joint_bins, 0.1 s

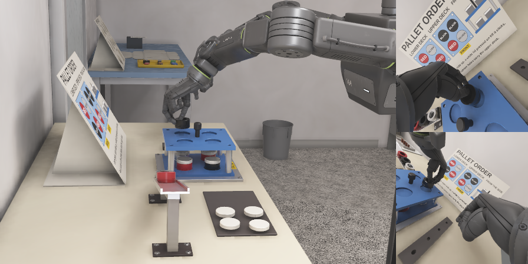R joints 116 70 -126 120 60 -30 53, 522 -225 151, 15 24 -96, 93 29 22, 0, tips 17 37 67, 15 40 104, 5 37 62, -8 34 55, -19 33 51. L joints 101 7 -110 82 65 -66 85, 593 -50 124, 0 1 -100, -100 0 0, 3, tips 14 -32 104, 20 -47 105, 6 -46 105, -9 -36 47, -18 -35 43. Torso joints 722. Camera 706 1355 476, -12 -96 -26, -99 11 3

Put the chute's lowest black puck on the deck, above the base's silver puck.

128 128 128 128 128 128 128 0 128 128 128 128 128 128 128 128 128 128 128 128 128 128 128 128 128 128 127 128 128 128 0 128 128 128 128 128 128 128 128 128 128 128 128 128 128 128 128
